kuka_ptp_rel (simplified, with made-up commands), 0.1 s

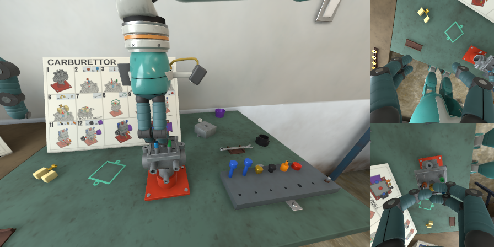R joints 91 32 -75 99 -94 88 91, 407 7 139, 0 0 -100, -99 10 0, 0, tips 0 -10 130, 12 9 131, -12 2 128. L joints 89 79 -71 125 -81 85 -4, 369 235 219, 1 0 -100, 34 -94 0, 80, tips 0 49 146, 12 -48 146, -12 -48 146. Torso joints 480. Base. Head -9 29. Camera 198 -13 281, 87 -13 -48, -15 -99 0

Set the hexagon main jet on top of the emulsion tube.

R: SET_thumb({thumb_x 0.0, thumb_y -2.0, thumb_z 1.0})
R: SET_index({index_x 0.0, index_y 3.0, index_z 1.0})
R: SET_middle({middle_x 0.0, middle_y 1.2, middle_z 0.0})
L: GRIP(80.6)
